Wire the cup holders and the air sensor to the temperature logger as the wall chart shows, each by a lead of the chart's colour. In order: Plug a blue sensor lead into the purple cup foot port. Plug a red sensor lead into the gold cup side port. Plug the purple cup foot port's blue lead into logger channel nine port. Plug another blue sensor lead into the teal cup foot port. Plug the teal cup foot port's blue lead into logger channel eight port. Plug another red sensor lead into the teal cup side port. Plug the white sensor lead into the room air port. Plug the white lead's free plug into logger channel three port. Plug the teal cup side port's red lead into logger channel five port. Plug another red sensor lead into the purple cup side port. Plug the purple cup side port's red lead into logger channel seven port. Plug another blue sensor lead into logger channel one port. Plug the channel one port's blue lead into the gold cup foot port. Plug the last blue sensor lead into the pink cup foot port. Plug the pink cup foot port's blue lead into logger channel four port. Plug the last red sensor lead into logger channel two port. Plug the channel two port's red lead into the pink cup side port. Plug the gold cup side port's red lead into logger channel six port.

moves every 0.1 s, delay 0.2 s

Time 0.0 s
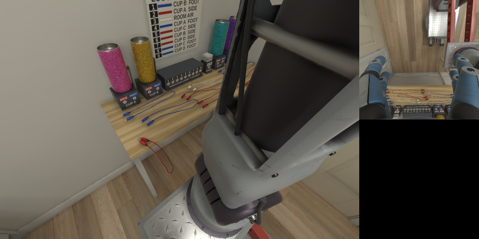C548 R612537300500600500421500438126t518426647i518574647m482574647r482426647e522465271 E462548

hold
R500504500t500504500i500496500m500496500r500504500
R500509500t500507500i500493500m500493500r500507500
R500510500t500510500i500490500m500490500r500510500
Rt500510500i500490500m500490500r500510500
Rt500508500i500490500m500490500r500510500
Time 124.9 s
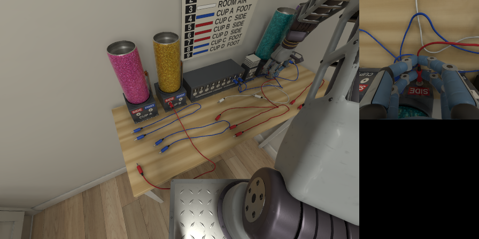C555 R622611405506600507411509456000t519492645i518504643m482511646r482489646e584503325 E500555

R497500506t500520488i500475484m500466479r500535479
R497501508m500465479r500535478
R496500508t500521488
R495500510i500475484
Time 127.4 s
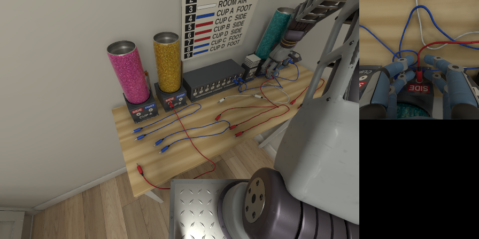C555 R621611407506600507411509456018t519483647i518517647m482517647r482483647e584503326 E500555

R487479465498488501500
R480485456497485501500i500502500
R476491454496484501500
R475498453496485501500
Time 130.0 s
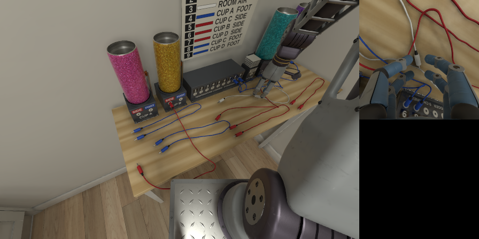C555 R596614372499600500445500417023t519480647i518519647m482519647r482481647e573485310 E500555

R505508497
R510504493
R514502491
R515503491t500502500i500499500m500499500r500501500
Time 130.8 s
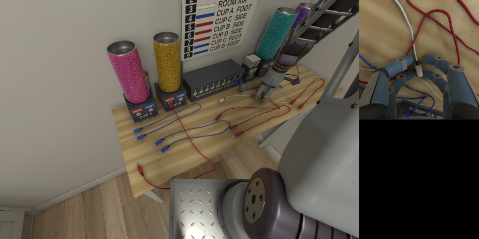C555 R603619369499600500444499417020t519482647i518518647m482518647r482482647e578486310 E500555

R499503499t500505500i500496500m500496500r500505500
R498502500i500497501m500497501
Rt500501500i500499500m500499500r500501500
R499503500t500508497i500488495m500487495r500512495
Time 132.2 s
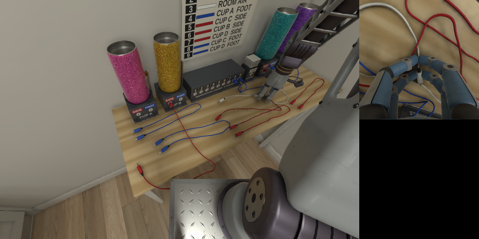C555 R604619368499600500444499417000t519492645i518505644m482512646r482489646e578486310 E500555

R500494500t500516491m500471484r500529484
R500489501500501499500i500479487
R501479504501505498500i500479488
R502471512502512496500
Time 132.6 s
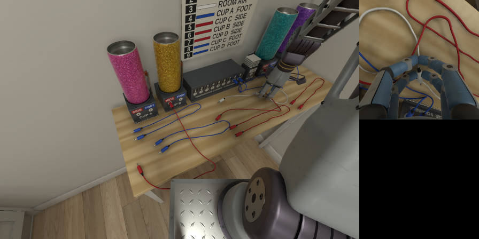C555 R604616368499600500444499417000t519493645i518504644m482511646r482489646e577484308 E500555

R504471521504520495500
R505483532506527493500
R504498538506529493500
R500512537505524494500
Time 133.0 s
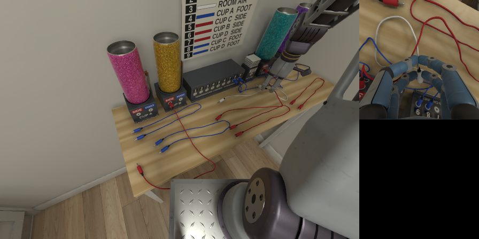C555 R605605374506600503429506430000t519493645i518504644m482511646r482489646e573482306 E500555

R497517530505516496500
R495517521503508498500
R495512514501503499500
R497505508
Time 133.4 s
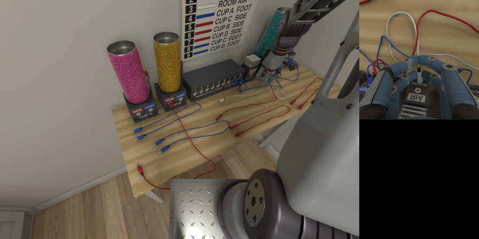C555 R605609388514599507412516455000t519493645i518504644m482511646r482489646e572488314 E500555

hold
R500499500501500500500
hold
R500500499
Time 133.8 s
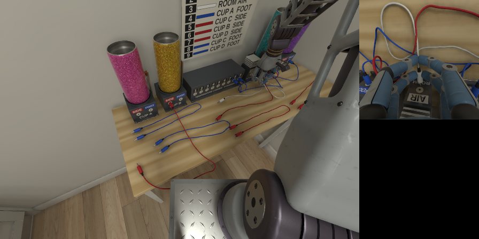C555 R604611391515599507412517456000t519493645i518504644m482511646r482489646e572489316 E500555

hold
R499499500501503500500
R498498501502506501500
R497498503502505501500
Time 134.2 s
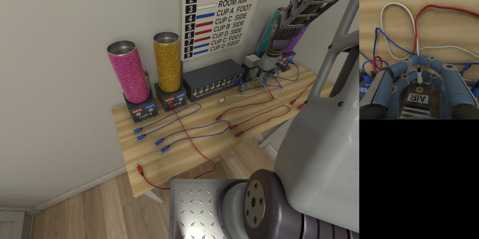C555 R604611390515599508412517456000t519493645i518504644m482511646r482489646e572489316 E500555

R497499505
R497500506500501500500
R497500506
R497500506
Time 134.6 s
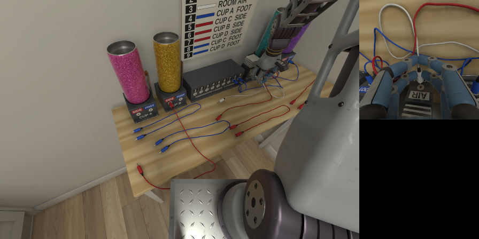C555 R603611392515599509409517462000t519493645i518504644m482511646r482489646e571489316 E500555

R497499505
R498500503
R499500502
hold
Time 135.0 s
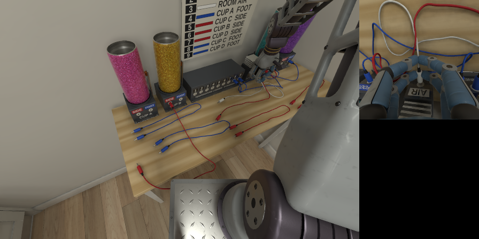C555 R602611394515599509409517462000t519493645i518504644m482511646r482489646e571490317 E500555

hold
Rt500518490i500476485m500468481r500532481
R500501501t500520488i500474483m500466479r500534479
R499501503t500521488i500473482m500465478r500535478
R498500505
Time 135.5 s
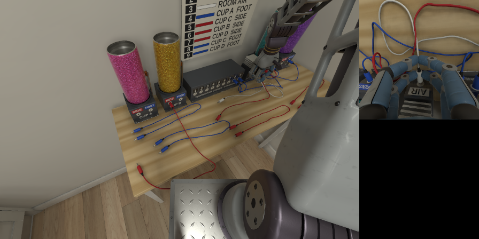C555 R602611394515599509409517462000t519493645i518504644m482511646r482489646e571490317 E500555

R496500507
R496500508
R496500509
R496500510
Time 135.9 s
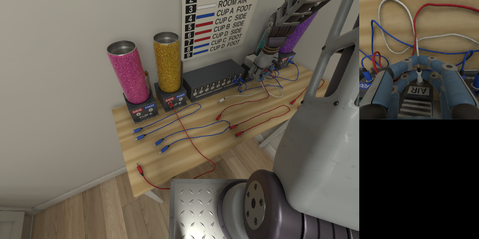C555 R601611395515599508409517462000t519493645i518504644m482510646r482489646e571491318 E500555

R496500508
hold
R500499502
R502500498
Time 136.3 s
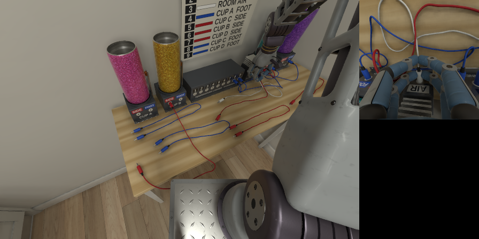C555 R600611397515599508409517462000t519493645i518504644m482510646r482489646e570491319 E500555

R501500497
hold
R500500499
hold
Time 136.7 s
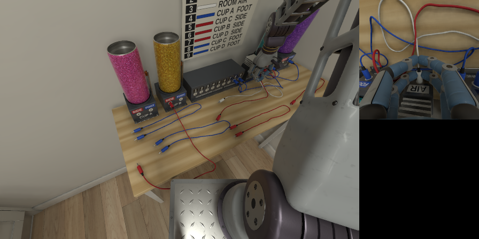C555 R601611396515598509409517462000t519493645i518504644m482510646r482489646e570491318 E500555

hold
R500500500t500518490i500476485m500469481r500532481
Rt500507496i500489494m500482491r500518491
Rt500495501i500506501m500500499r500501499
R500499499t500490502i500513503m500506501r500494501
R498493495500503500500t500490502i500514503m500507501r500494501
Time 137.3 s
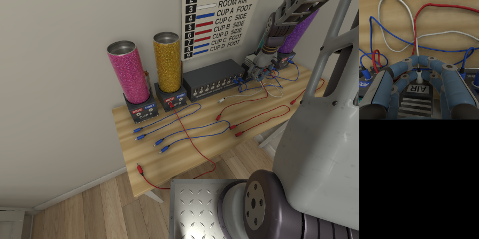C555 R601611396515599509409517462000t519492645i518505644m482511646r482489646e570491318 E500555

R496487491501508501500t500496501i500507502m500504500r500496500
R492485488503520503500t500497500i500505501m500504500r500496500
R489489487504532504500t500497500r500497500
R483491485505543505500t500497500
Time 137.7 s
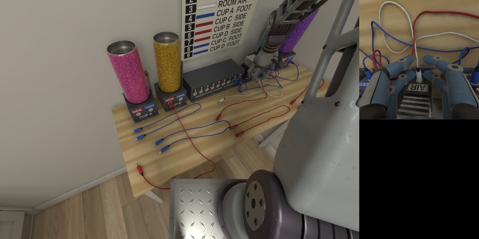C555 R600608394515599509406517469017t519484647i518516646m482517646r482484647e569487315 E500555

R479493484505549506500
R476494484506552506500
R476496486505553506500
R475496487505553506500
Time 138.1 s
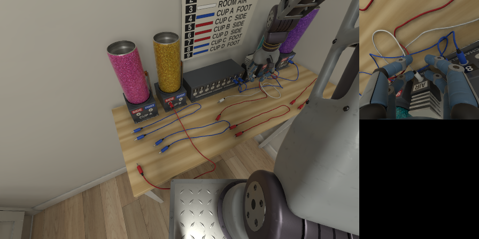C555 R593604387512599507405510530022t519481647i518519647m482519646r482481647e565483310 E500555

R476497488505553506500
R476497490504553505500
R476498491504553505500
R477499492504554505500
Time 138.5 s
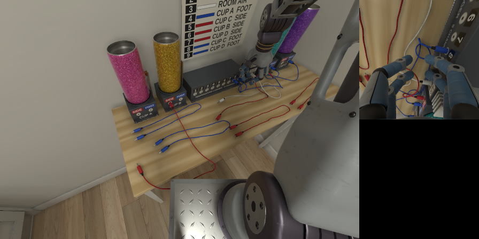C555 R583603382510599506450500586022t519481647i518519647m482519647r482481647e561480306 E500555

R478499491504554505500
R479499493503554505500
R480499492503554505500
R482500492503554505500
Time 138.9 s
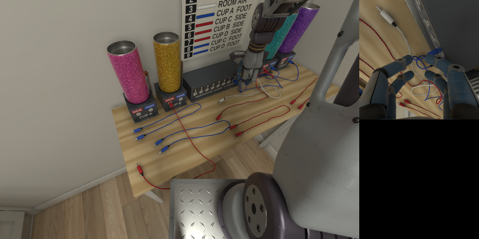C555 R573602378508600505522494597022t519481647i518519647m482519647r482481647e558478304 E500555

R483501492502555504500
R484501492501555504500
R485502491501555504500
R486502491502556503500
